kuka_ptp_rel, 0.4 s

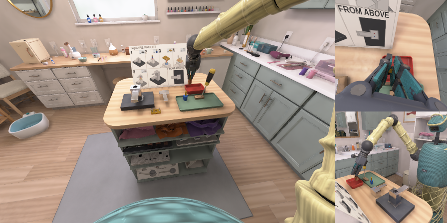R joints 145 15 23 95 122 39 55, 888 -211 124, 48 -7 -87, -16 -99 -1, 8. Torso joints 504. Base. Camera 133 -36 463, 76 -2 -65, -4 -100 -2

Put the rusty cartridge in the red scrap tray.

PTP_REL {A1 -2.41, A2 -0.17, A3 -2.26, A4 1.11, A5 -3.04, A6 -4.12, A7 2.58}
GRIP(0.0)
